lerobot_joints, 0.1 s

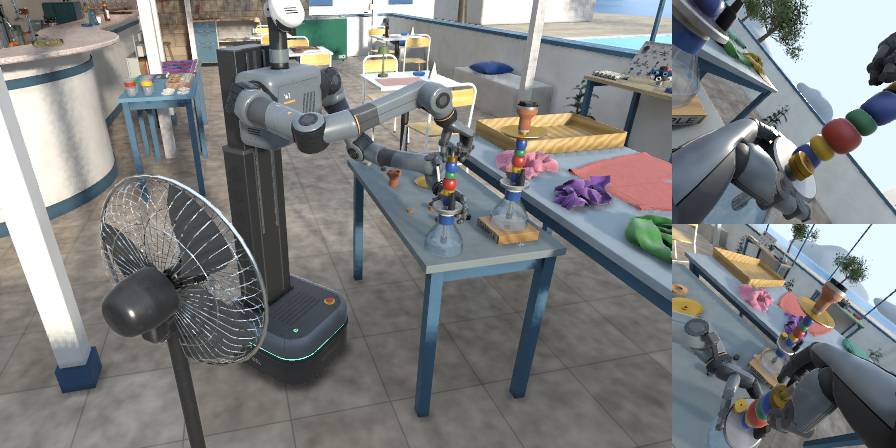R joints 75 27 -50 76 77 -70 1, 655 72 1021, -7 3 -100, 54 84 -1, 36, tips 17 20 124, 26 73 125, 6 73 124, -13 41 66. L joints 16 19 -10 84 91 -40 21, 647 81 843, 7 -99 -9, -99 -8 11, 80, tips 19 -1 126, 29 -105 124, 6 -88 125, -17 -97 121. Torso joints 621. Base. Camera 1142 -1258 1492, -51 73 -45, 83 56 -1
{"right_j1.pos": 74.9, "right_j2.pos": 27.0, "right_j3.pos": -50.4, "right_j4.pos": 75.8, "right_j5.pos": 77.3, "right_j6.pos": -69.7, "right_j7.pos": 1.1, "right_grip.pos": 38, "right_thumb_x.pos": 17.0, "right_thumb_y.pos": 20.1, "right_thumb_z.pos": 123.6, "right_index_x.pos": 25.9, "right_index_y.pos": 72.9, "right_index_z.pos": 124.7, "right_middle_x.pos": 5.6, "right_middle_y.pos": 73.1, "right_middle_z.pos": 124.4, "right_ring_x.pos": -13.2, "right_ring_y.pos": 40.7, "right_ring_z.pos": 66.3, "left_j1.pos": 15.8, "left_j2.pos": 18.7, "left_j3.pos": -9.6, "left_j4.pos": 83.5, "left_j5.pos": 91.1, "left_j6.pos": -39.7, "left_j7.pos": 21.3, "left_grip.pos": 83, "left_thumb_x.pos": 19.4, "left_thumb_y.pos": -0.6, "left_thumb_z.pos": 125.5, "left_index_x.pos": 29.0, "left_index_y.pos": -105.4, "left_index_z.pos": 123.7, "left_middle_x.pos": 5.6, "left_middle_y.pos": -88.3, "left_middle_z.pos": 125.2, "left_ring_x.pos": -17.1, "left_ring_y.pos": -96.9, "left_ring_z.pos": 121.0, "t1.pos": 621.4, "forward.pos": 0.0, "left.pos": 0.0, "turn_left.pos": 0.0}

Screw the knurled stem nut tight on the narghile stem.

{"right_j1.pos": 80.5, "right_j2.pos": 19.7, "right_j3.pos": -46.2, "right_j4.pos": 56.7, "right_j5.pos": 91.6, "right_j6.pos": -78.1, "right_j7.pos": -32.3, "right_grip.pos": 26, "right_thumb_x.pos": 17.0, "right_thumb_y.pos": 25.0, "right_thumb_z.pos": 123.6, "right_index_x.pos": 25.9, "right_index_y.pos": 68.0, "right_index_z.pos": 124.7, "right_middle_x.pos": 5.6, "right_middle_y.pos": 63.1, "right_middle_z.pos": 124.4, "right_ring_x.pos": -13.3, "right_ring_y.pos": 40.7, "right_ring_z.pos": 65.6, "left_j1.pos": 16.0, "left_j2.pos": 18.6, "left_j3.pos": -9.5, "left_j4.pos": 82.8, "left_j5.pos": 91.3, "left_j6.pos": -40.0, "left_j7.pos": 21.0, "left_grip.pos": 67, "left_thumb_x.pos": 21.8, "left_thumb_y.pos": -40.6, "left_thumb_z.pos": 123.5, "left_index_x.pos": 25.0, "left_index_y.pos": -76.1, "left_index_z.pos": 128.8, "left_middle_x.pos": 5.6, "left_middle_y.pos": -87.6, "left_middle_z.pos": 125.3, "left_ring_x.pos": -17.2, "left_ring_y.pos": -96.6, "left_ring_z.pos": 121.0, "t1.pos": 621.2, "forward.pos": 0.0, "left.pos": 0.0, "turn_left.pos": 0.0}
